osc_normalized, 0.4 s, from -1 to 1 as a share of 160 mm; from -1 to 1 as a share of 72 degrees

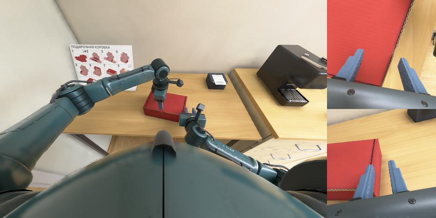R 451 -138 916, 90 -12 -43, -11 -99 5, 25. L 496 5 929, 7 -5 -100, -97 21 -8, 63. Base. Head 0 52. Camera 103 0 1371, 62 0 -79, 0 -100 0

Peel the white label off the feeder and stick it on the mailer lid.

[0.415, -0.483, 0.011, -0.307, 0.089, 0.189, 0.53, 0.449, 0.056, 0.107, -0.114, 0.008, 0.224, 0.92, 0.000, 0.000, 0.000, 0.000, 0.000]
